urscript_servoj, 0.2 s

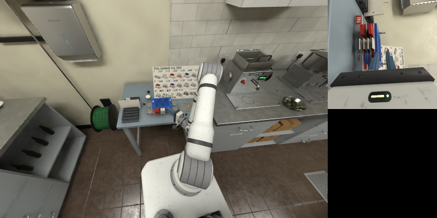R joints 28 59 138 -56 -97 76, 510 -35 960, 89 46 -5, 4 2 100, 19. Torso joints 594. Base. Camera -2 130 1620, 62 -15 -77, -23 -97 0
servoj([0.4973, 1.0369, 2.4125, -0.9861, -1.6945, 1.3195])
rq_move(212)
set_torso([0.594])
set_base([0.000, 0.000, 0.0000])

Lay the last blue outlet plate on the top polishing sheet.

servoj([0.3874, 0.8209, 2.4837, -0.8395, -1.4886, 1.3674])
